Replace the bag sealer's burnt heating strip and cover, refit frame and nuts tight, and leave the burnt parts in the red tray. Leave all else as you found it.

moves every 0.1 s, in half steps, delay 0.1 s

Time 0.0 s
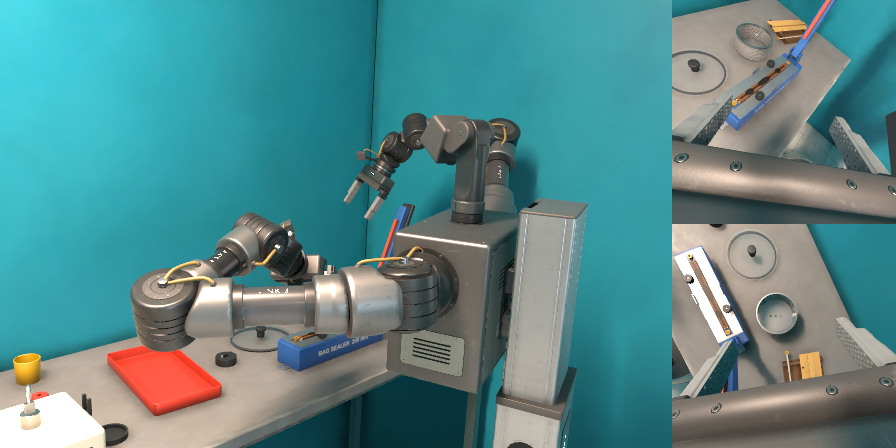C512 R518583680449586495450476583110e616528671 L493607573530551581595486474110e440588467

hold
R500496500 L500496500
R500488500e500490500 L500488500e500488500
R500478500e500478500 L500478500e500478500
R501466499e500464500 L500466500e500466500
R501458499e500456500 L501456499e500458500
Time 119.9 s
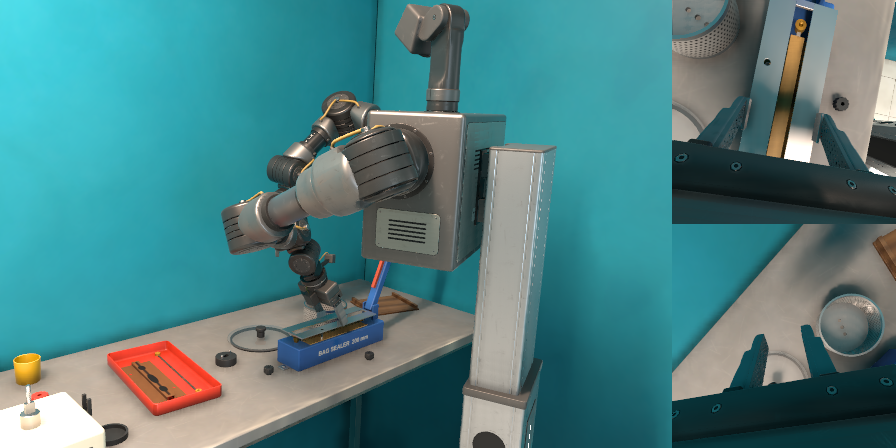C512 R467617671491586550598500517038e506514664 L504649627535587535571500430079e459571548

L501510499
L501510499
L500510500
L500510500
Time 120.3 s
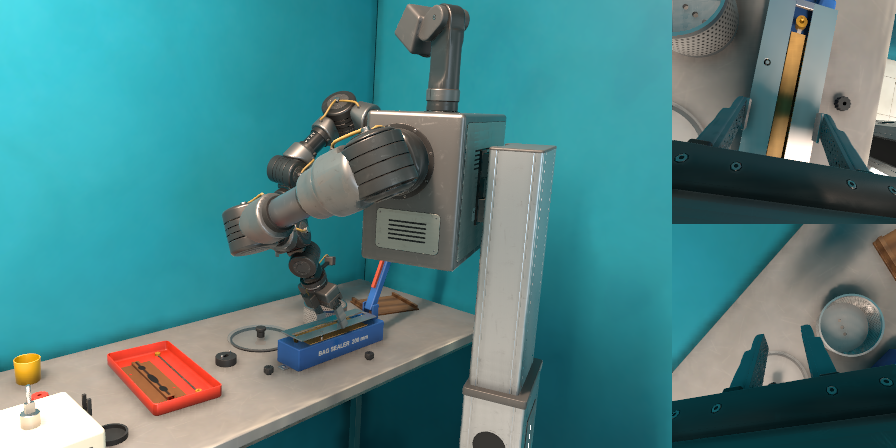C512 R467617671491586550598500517038e506514664 L504651627535587535571500430079e460572548

L501510501
L503510500
L500510500
L500510500
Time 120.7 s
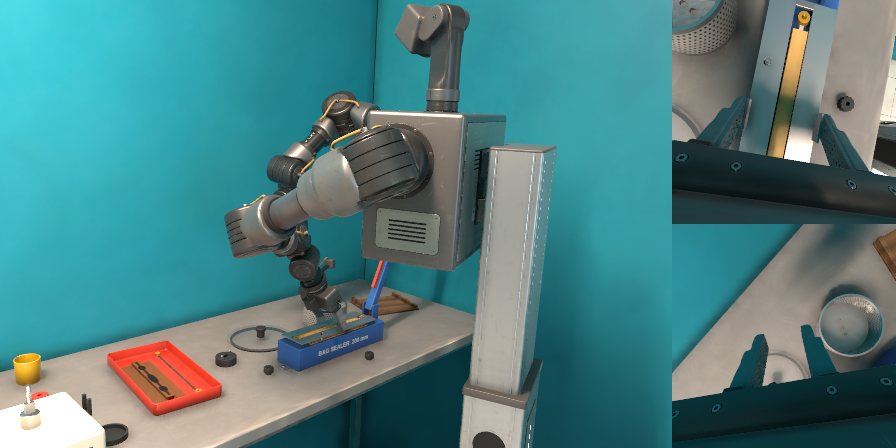C512 R467617671491586550598500517038e506514664 L504653627535587535571500430079e461573548

L500508500
hold
hold
L500500500500500500512
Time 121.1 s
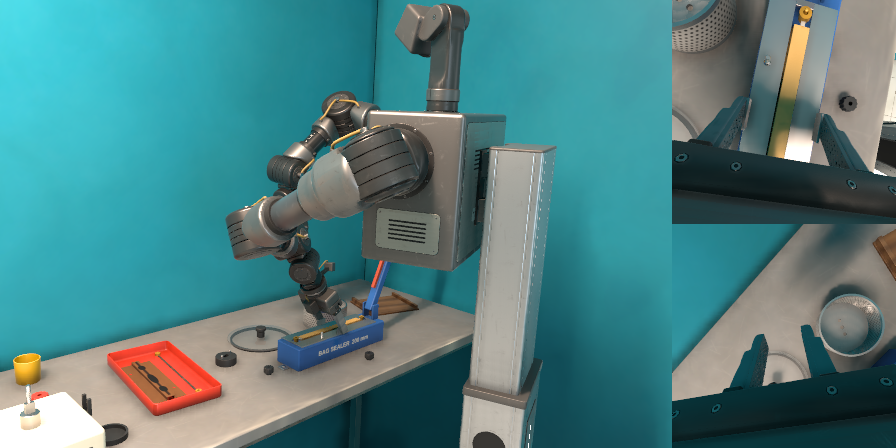C512 R467617671491586550598500517038e506514664 L504655627535587535571500430079e461574548

hold
hold
hold
hold
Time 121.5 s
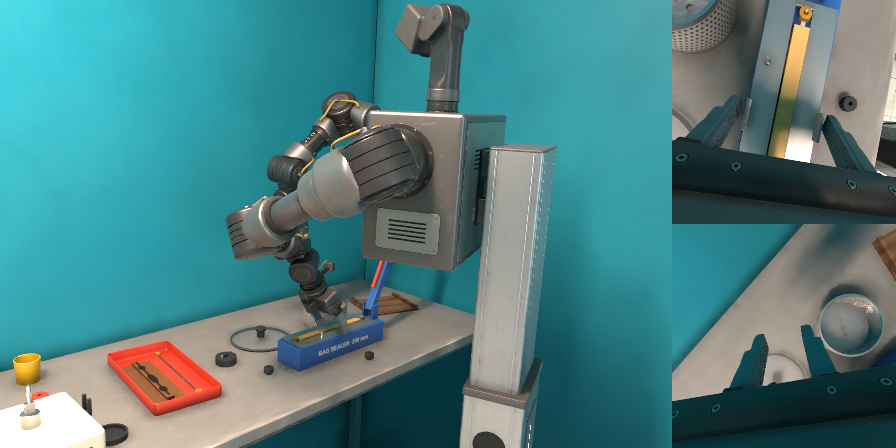C512 R467617671491586550598500517038e506514664 L504655627535587535571500430091e461574548

hold
L500474497
L497450495500500500468
L485442478500496500500
R500502494500496500500 L471452455500488500500
R497512473496486499500e503518508 L452462422499480501500
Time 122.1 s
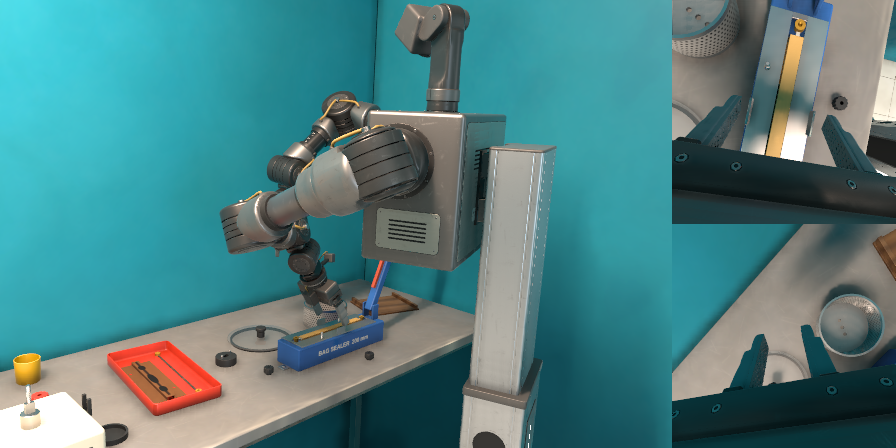C512 R467617672491586549598500517038e506514664 L503647626534587535572500430086e457570546

R495526445494474497500e502532510 L438470399499474501500
R494542414488454495500e499542507 L428476385497468500500
R492554391484436494500e502554513 L425480382497466500500
R493560379482422490500 L425484380497464500500
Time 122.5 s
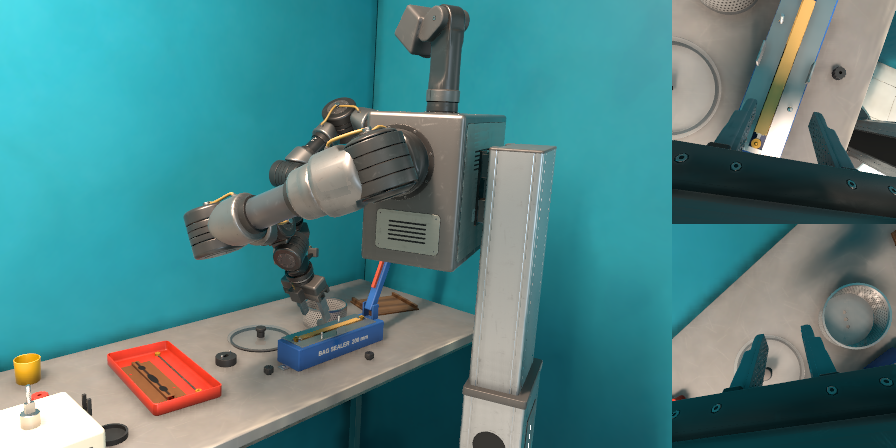C512 R466622662484589543594500535038e506519665 L492640608527588540583500444059e443570527

R496560376482416487500 L427486384497462500500
R497562371483410483500 L425488382496462502500
R497562371483406480500 L424486381496462502500
R498562373487404475500e477558469 L425486380497464500500
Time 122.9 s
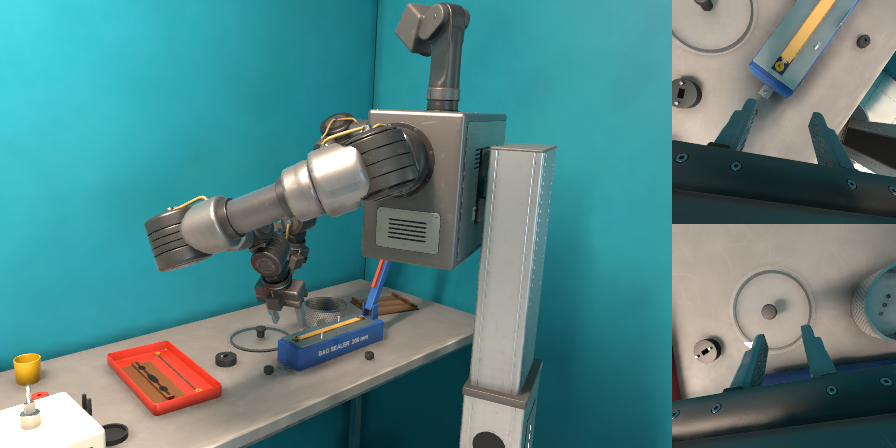C512 R465634637475595520560499580038e504529665 L476637583515588544595500468059e434568500

R501562375492406476500 L425486380497466500500
R503560377497410476500 L428486385497470500500
R503560382500414476500e449548404 L431486391497472500500e509462379
R502560389503422479500e454556395 L447490412497480500500
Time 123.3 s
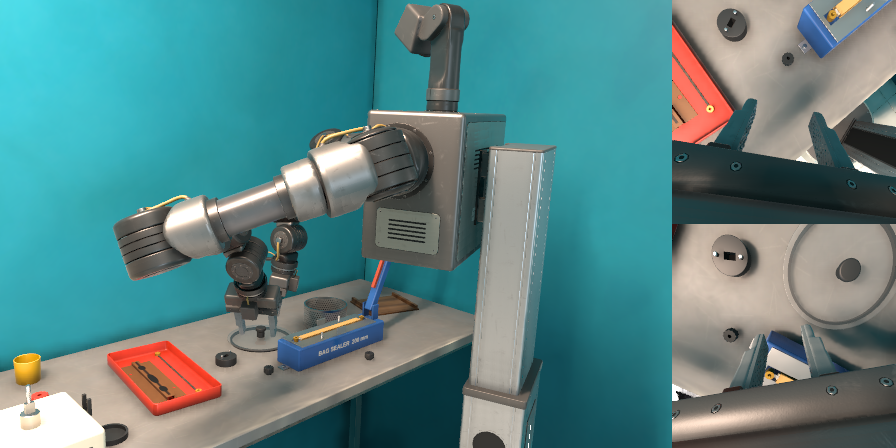C512 R465647611486599500498499600038e497540654 L461634559504589545600500492059e433563472

R503558401505432483500e464554396 L463492440499486499500
R501548426504452490500e477548415 L483494471
R502538453503470494500e491546444 L495498490
R502522480501486499500
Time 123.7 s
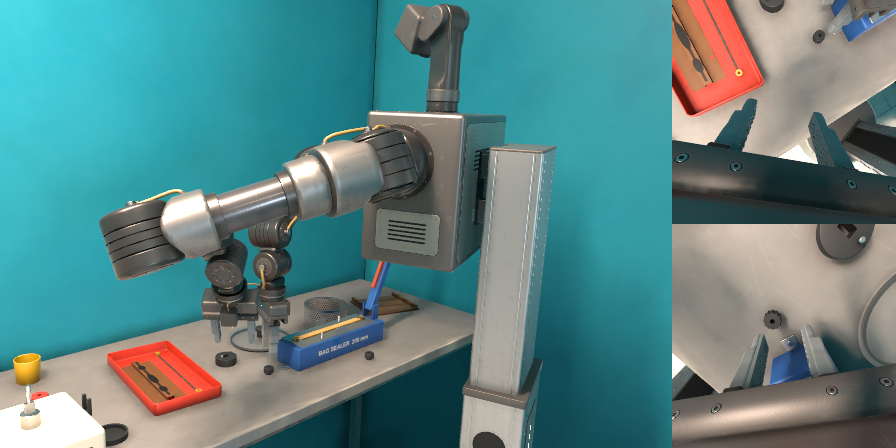C512 R466659591499600499452500588038e489551634 L452632545499590544600499503059e435558457

hold
R500500500500500500500
L500500500
hold
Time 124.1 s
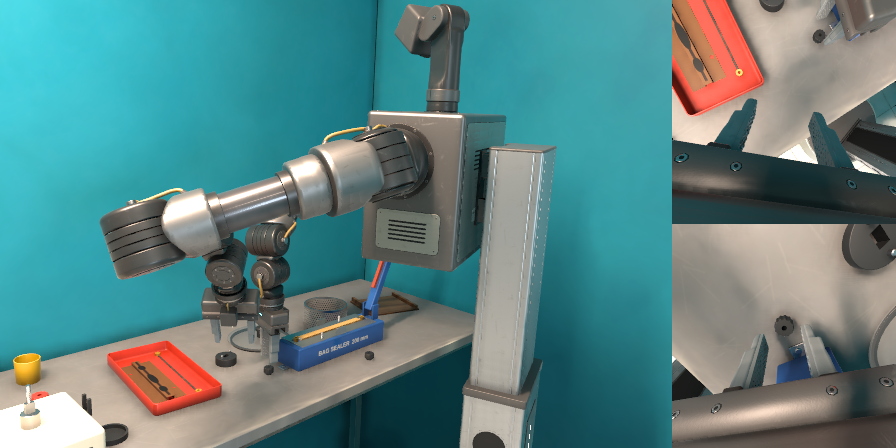C512 R466662588500600500446500584038e489554631 L453632545499590544600499503059e435557456

R499506501
R499520501
R500532500
R500536500
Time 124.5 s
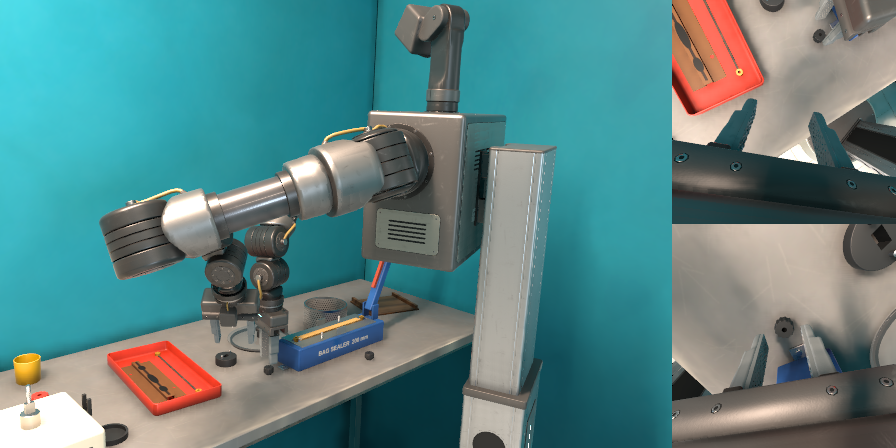C512 R466664588500600500447500585038e490557629 L452632545499590544600499503059e435557456

R501530501e511532499
R501520501e512530505
R501508501500500500462e509516508
R500502500
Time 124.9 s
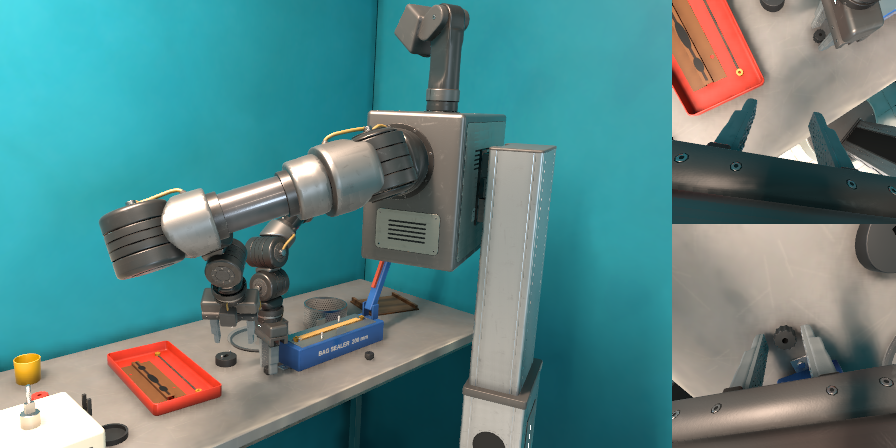C512 R466669588500600500447500585038e491562629 L452632545499590544600499503059e435557456

hold
hold
hold
hold
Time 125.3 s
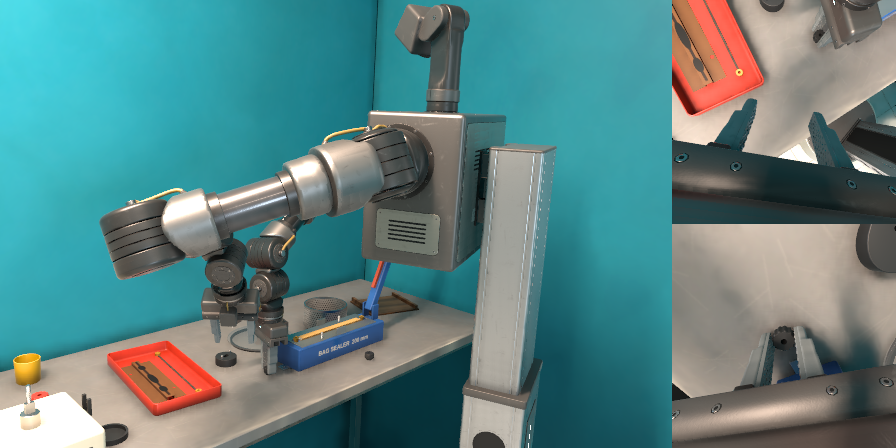C512 R466670588500600500447500585024e491562629 L452632545499590544600499503059e435557456

hold
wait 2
R500488500
R500472500500494500500
R504448504500472500500
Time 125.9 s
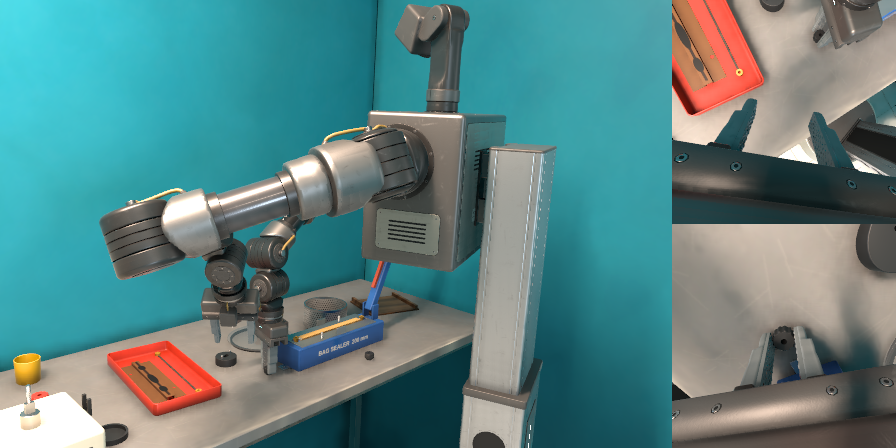C512 R466669588500600500447500585024e491562629 L452632545499590544600499503059e435557456

R509430508500446500500
R519420517500424500500
R534426528500412500500
R548442540499406499500
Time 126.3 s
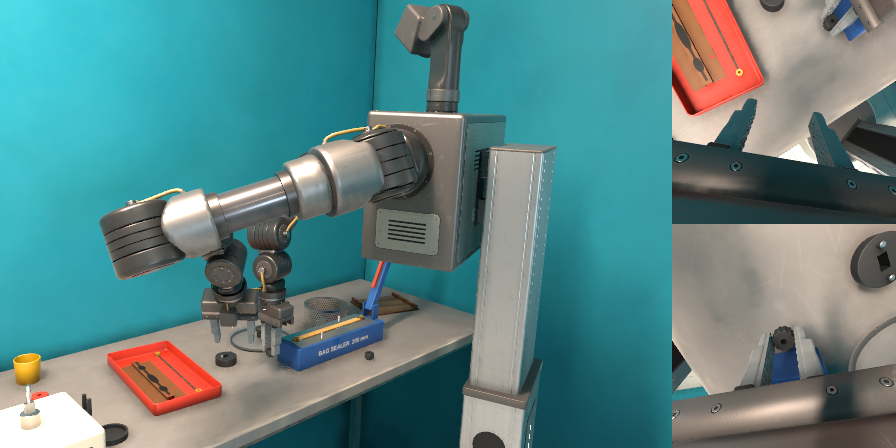C512 R467656590500600500422500562024e489550634 L452632545499590544600499503059e435557456

R558458549500400497500
R566474556500398497500e523468561
R569486558500398500500e532490569
R571494561500402500500e543508578
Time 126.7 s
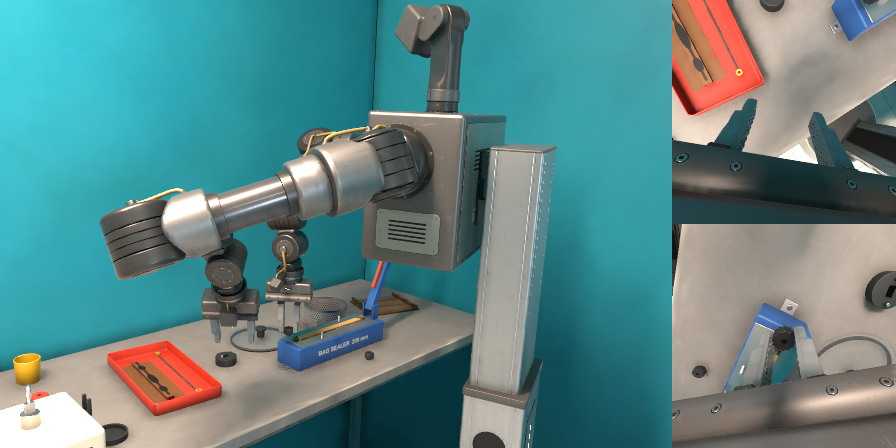C512 R478646599500600500400500498024e492538644 L452632545499590544600499503059e435557456

R571500561500408500500
R559508548501430499500
R540514533501454499500
R521510516501476499500
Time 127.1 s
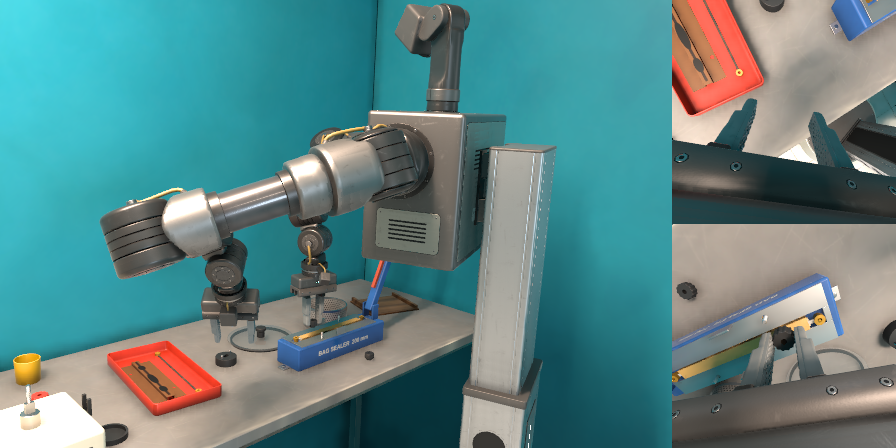C512 R492646611500600500420500441024e499538658 L453632545499590544600499503059e435557456

hold
hold
hold
hold
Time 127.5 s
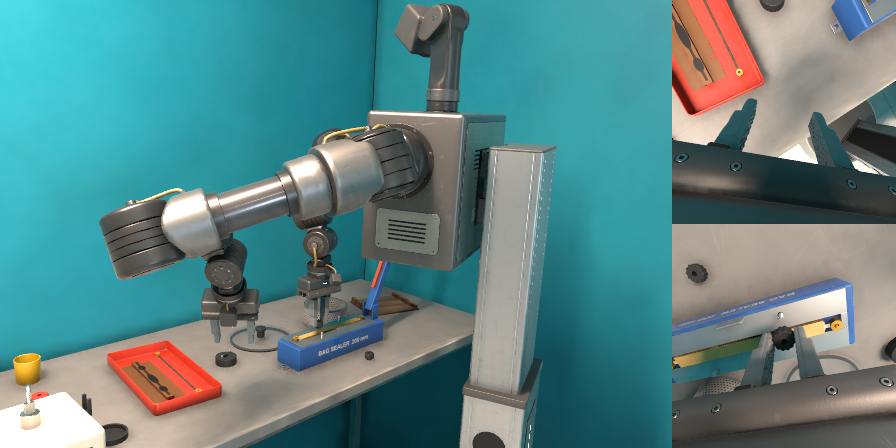C512 R495648613500600500426501432024e501539660 L452632545499590544600499503059e435557456

hold
hold
R499500501
hold
hold
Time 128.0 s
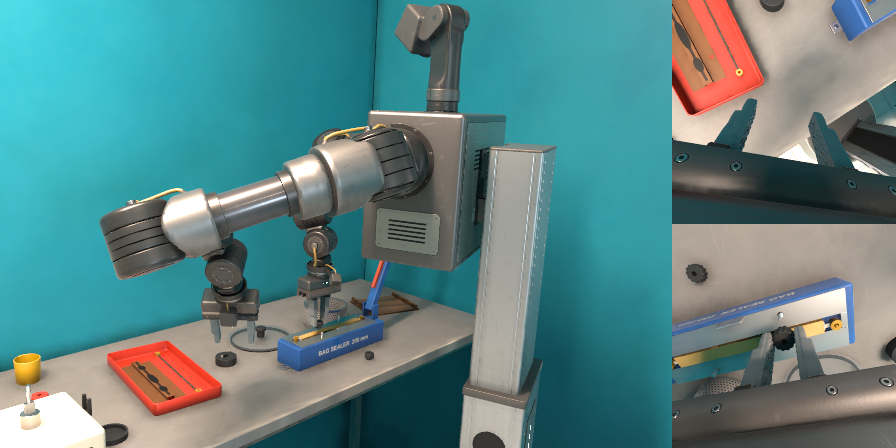C512 R495648613500600500426501432024e501539660 L452632545499590544600499503059e435557456

hold
R511504488
R519506479
R516506482
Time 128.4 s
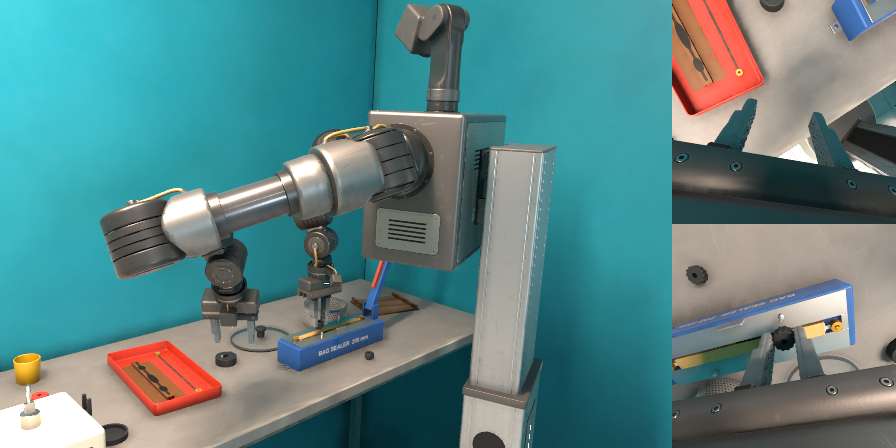C512 R496648612500600500426501432024e500539659 L452632545499590544600499503059e435557456

R507502493
R503500500
hold
hold
